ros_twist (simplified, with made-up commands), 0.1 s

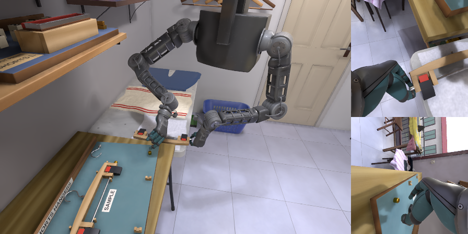R 545 -140 880, 54 -46 -70, 65 76 1, 29, tips 15 16 124, 15 78 126, 7 43 74, -10 40 66. L 279 -40 751, -45 -62 -64, -67 -24 71, 5, tips 16 -32 125, 16 -58 125, 7 -45 62, -10 -43 56. Base. Camera 1095 288 1500, -73 -39 -56, -50 87 4

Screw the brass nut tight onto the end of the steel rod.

right_twist: {linear: {x: 0.023, y: 0.027, z: -0.044}, angular: {x: -0.12, y: -0.05, z: 0.25}}
right_gripper: {position: 0.030}
right_thumb: {thumb_x: 0.000, thumb_y: 0.000, thumb_z: 0.000}
right_index: {index_x: 0.000, index_y: 0.000, index_z: 0.000}
right_middle: {middle_x: 0.000, middle_y: 0.000, middle_z: 0.000}
right_ring: {ring_x: 0.000, ring_y: 0.000, ring_z: 0.000}
left_twist: {linear: {x: 0.000, y: 0.000, z: 0.000}, angular: {x: 0.00, y: 0.00, z: 0.00}}
left_gripper: {position: 0.000}
left_thumb: {thumb_x: 0.000, thumb_y: 0.000, thumb_z: 0.000}
left_index: {index_x: 0.000, index_y: 0.000, index_z: 0.000}
left_middle: {middle_x: 0.000, middle_y: 0.000, middle_z: 0.000}
left_ring: {ring_x: 0.000, ring_y: 0.000, ring_z: 0.000}
cmd_vel: {linear: {x: 0.000, y: 0.000}, angular: {z: 0.00}}
